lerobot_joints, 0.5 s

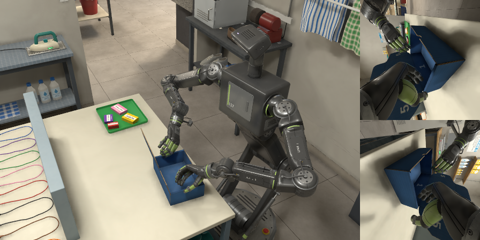R joints 37 57 -59 135 22 -54 -16, 439 -144 92, 72 -19 -66, 22 98 -5, 51, tips 15 13 124, 21 79 125, 4 79 125, -12 79 121, -27 81 109. L joints 60 55 -77 115 65 -30 -57, 496 101 94, 74 -13 -66, 20 98 3, 30, tips 15 -22 124, 21 -67 125, 4 -67 125, -13 -69 123, -28 -67 109. Torso joints 457. Base. Camera 1084 892 1180, -47 -65 -60, -81 59 0
{"right_j1.pos": 37.5, "right_j2.pos": 56.9, "right_j3.pos": -59.4, "right_j4.pos": 135.0, "right_j5.pos": 21.9, "right_j6.pos": -53.9, "right_j7.pos": -16.1, "right_grip.pos": 53, "right_thumb_x.pos": 14.9, "right_thumb_y.pos": 12.6, "right_thumb_z.pos": 124.1, "right_index_x.pos": 20.6, "right_index_y.pos": 78.8, "right_index_z.pos": 125.5, "right_middle_x.pos": 4.3, "right_middle_y.pos": 78.7, "right_middle_z.pos": 124.9, "right_ring_x.pos": -12.4, "right_ring_y.pos": 78.5, "right_ring_z.pos": 121.2, "right_little_x.pos": -27.3, "right_little_y.pos": 81.4, "right_little_z.pos": 109.0, "left_j1.pos": 60.5, "left_j2.pos": 54.9, "left_j3.pos": -77.0, "left_j4.pos": 115.4, "left_j5.pos": 64.7, "left_j6.pos": -29.8, "left_j7.pos": -57.3, "left_grip.pos": 32, "left_thumb_x.pos": 15.1, "left_thumb_y.pos": -21.7, "left_thumb_z.pos": 124.0, "left_index_x.pos": 21.1, "left_index_y.pos": -67.2, "left_index_z.pos": 125.2, "left_middle_x.pos": 4.0, "left_middle_y.pos": -66.8, "left_middle_z.pos": 124.7, "left_ring_x.pos": -12.7, "left_ring_y.pos": -68.9, "left_ring_z.pos": 123.0, "left_little_x.pos": -27.8, "left_little_y.pos": -67.2, "left_little_z.pos": 109.5, "t1.pos": 456.7, "forward.pos": 0.0, "left.pos": 0.0, "turn_left.pos": 0.0}

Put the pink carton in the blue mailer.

{"right_j1.pos": 43.0, "right_j2.pos": 66.1, "right_j3.pos": -51.6, "right_j4.pos": 134.9, "right_j5.pos": 49.1, "right_j6.pos": -52.9, "right_j7.pos": -9.8, "right_grip.pos": 69, "right_thumb_x.pos": 14.9, "right_thumb_y.pos": 6.4, "right_thumb_z.pos": 124.1, "right_index_x.pos": 20.6, "right_index_y.pos": 86.8, "right_index_z.pos": 125.5, "right_middle_x.pos": 4.3, "right_middle_y.pos": 87.2, "right_middle_z.pos": 124.9, "right_ring_x.pos": -12.4, "right_ring_y.pos": 87.4, "right_ring_z.pos": 121.2, "right_little_x.pos": -27.4, "right_little_y.pos": 88.0, "right_little_z.pos": 109.4, "left_j1.pos": 63.4, "left_j2.pos": 62.6, "left_j3.pos": -72.6, "left_j4.pos": 120.3, "left_j5.pos": 75.0, "left_j6.pos": -36.8, "left_j7.pos": -43.1, "left_grip.pos": 69, "left_thumb_x.pos": 15.1, "left_thumb_y.pos": -5.7, "left_thumb_z.pos": 124.0, "left_index_x.pos": 21.2, "left_index_y.pos": -87.7, "left_index_z.pos": 125.8, "left_middle_x.pos": 4.0, "left_middle_y.pos": -87.4, "left_middle_z.pos": 125.2, "left_ring_x.pos": -12.8, "left_ring_y.pos": -88.2, "left_ring_z.pos": 122.0, "left_little_x.pos": -27.8, "left_little_y.pos": -86.2, "left_little_z.pos": 109.5, "t1.pos": 456.7, "forward.pos": 0.1, "left.pos": 0.0, "turn_left.pos": 0.0}
